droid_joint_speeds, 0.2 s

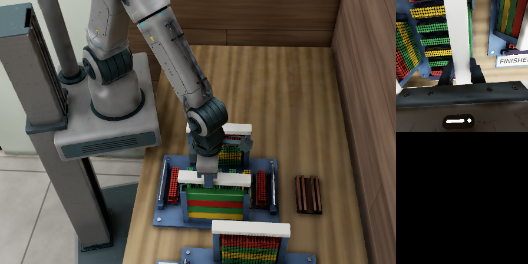R joints 63 20 5 120 -3 40 -42, 272 -358 993, -1 0 -100, -25 -97 0, 28. Torso joints 565. Base. Camera 166 -1020 1928, 8 65 -75, 98 -18 -4

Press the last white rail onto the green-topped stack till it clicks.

[0.04, 0.13, -0.02, -0.12, 0.00, -0.01, -0.07, 1.00, 0.000, 0.000, 0.000, 0.00]
